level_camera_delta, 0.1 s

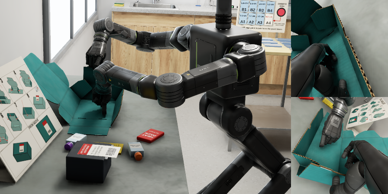R -180 519 1944, -1 100 -9, -18 -9 -98, 31, tips 17 15 107, 16 79 108, 6 44 74, -10 40 66, -21 39 59. L -141 641 1780, -8 100 -2, 9 -1 -100, 31, tips 16 -15 107, 16 -78 107, 6 -44 75, -10 -40 66, -21 -39 60. Base. Camera 1490, 1 30 95, 100 -4 0

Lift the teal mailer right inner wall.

R498499460506500499499t499500500i500499500m500500499r500500500l500500499 L501518497497500499509t500503500i498489505m500500500r500500500l501500500 B500500500
